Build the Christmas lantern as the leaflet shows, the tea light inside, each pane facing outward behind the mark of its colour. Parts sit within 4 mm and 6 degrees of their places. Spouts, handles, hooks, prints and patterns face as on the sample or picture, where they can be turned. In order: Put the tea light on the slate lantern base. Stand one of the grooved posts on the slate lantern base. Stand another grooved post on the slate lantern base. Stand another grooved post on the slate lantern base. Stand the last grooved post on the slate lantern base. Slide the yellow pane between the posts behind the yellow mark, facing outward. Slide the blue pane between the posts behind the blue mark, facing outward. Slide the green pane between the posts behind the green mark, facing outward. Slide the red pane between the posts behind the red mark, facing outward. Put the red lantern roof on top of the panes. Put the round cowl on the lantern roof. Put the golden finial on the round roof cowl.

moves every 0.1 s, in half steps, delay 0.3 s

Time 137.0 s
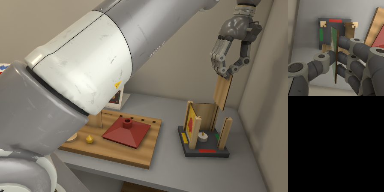C528 R573555405489598486401489500000t500489675i530509678m500509678r470509678e519491338

R523508494506498502500
R529510492506500502500
R526512493506500502500
R517514496
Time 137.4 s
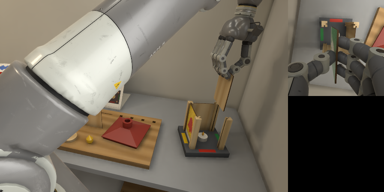C528 R575556405489599487401489499000t500489675i530509678m500509678r470509678e520491338

R511514498
R506510499
hold
hold
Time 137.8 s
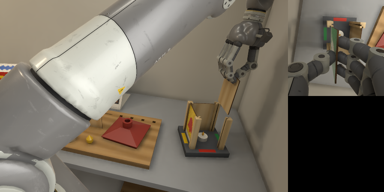C528 R579558404488599490401488499000t500489675i530509678m500509678r470509678e523493336

hold
hold
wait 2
R500502500
R500506500
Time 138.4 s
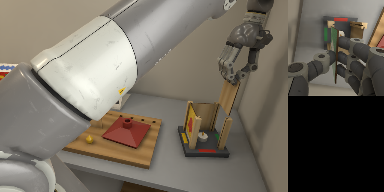C528 R580559404488599490401488499000t500489675i530509678m500509678r470509678e523494336

R500506500
R500506500
R499506497
R499506497
R499508497
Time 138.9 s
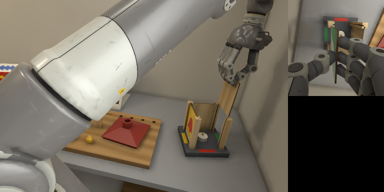C528 R580560404488599490401488499000t500489675i530509678m500509678r470509678e523494336

R500508500
R500504500
hold
hold
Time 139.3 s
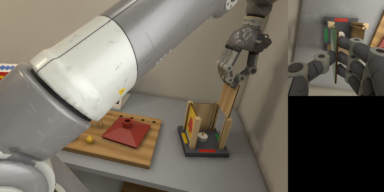C528 R580562403488599490401488499000t500489675i530509678m500509678r470509678e524493335

R500510504497498501500
R499522509494498501500
R500532512493500500500
R500540507494502498500
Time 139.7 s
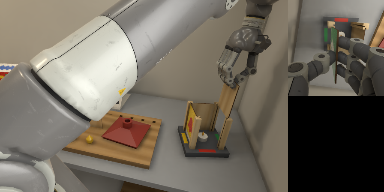C528 R580563403488599490401488499000t500489675i530509678m500509678r470509678e524493335

R501548503
R500556500
R500560500e516512494
R500560500500498500500e516516494
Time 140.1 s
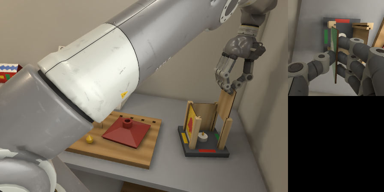C528 R580571405488598486401488500000t500489675i530509678m500509678r470509678e524499339

R500560500
R500558500
R498550499
R500540500
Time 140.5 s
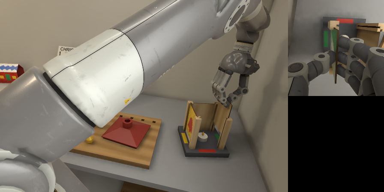C528 R580584405488598485401488499000t500489675i530509678m500509678r470509678e527502339

R500528500
R500520500
hold
R500502500
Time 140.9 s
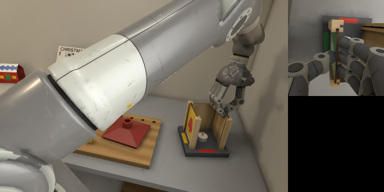C528 R580594405488598485401488499000t500489675i530509678m500509678r470509678e529505339

Rt500522488i500488494
hold
Rt500517492i500491496m500490496r500490496
Rt500506498i500497499m500496499r500497499
R500498500t500499500i500501500m500501500r500501500
Rt500498500i500502500m500502500r500502500
Rt500497500i500503500m500503500r500503500
Rt500496500i500504500m500504500r500504500
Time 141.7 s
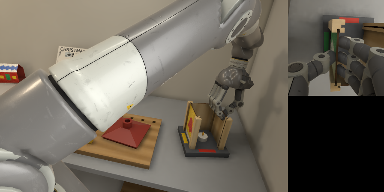C528 R580596405488598486401488499000t500488676i530510678m500510678r470510678e529506339

Rt500493500i500506500m500507500r500507500
hold
Rt500496500r500504500
Rt500499500i500501500m500501500r500501500
R498482499500502500500t500497500i500503500m500503500r500503500
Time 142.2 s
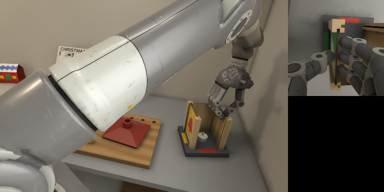C528 R580596405488598485401488499007t500484676i530515678m500514679r470514678e529506339

R496456500
R476434496501508498500
R448426495499520497500
R428438494499528497500
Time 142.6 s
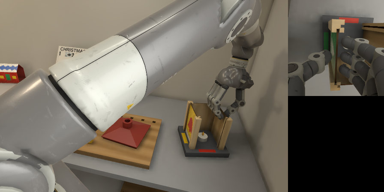C528 R580595405488598485401488499015t500480676i530518678m500518679r470518678e529505339

R414460492500532496500
R411478490502534497500
R408486491501536498500
R410494492501536498500
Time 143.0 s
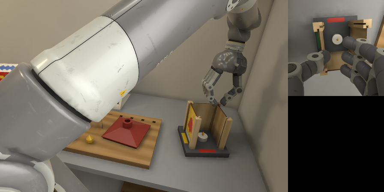C528 R572582405489598487401490509020t500477676i530520678m500521679r470520678e523491334

R411498495501536498500
R410498496501536498500
R411498497501534498500
R410498499500534500500
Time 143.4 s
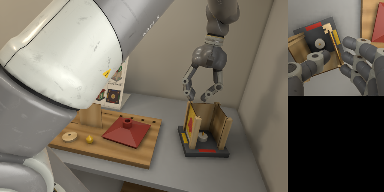C528 R550577403489599492408493538020t500477676i530520678m500521679r470520678e513476326

R411498502502536501500
R411498505503536499500
R410498506502536501500
R411498509502536501500
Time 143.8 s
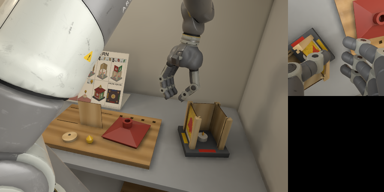C528 R530577402489599496421494561020t500477676i530520678m500521679r470520678e502467323

R412498510502534501500
R412498510502534501500
R413498513502536501500
R413498517501536503500
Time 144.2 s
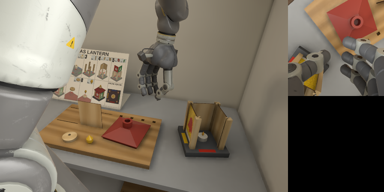C528 R510577404489599500441493581020t500477676i530520678m500521679r470520678e492461320

R412498519501534503500
R413500520501534503500
R412498522502536504500
R414500523503536502500
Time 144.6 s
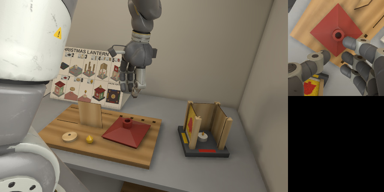C528 R490576407489599504465492593020t500477676i530520678m500521679r470520678e483458320

R414504523502536504500
R413514525502536504500
R414528526502534504500
R427546522502530504500
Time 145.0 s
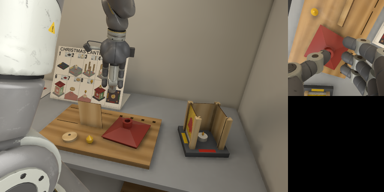C528 R471576412489599508492491599020t500477676i530520678m500521679r470520678e476457322

R444566516502524504500
R466570509502514504500
R488560504
R498550499
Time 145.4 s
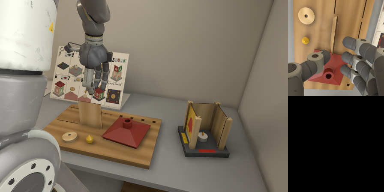C528 R453583417490599512518490598020t500477676i530520678m500521679r470520678e471459328

R501544498e511516524
R502530501e509512515
Re503504507
hold
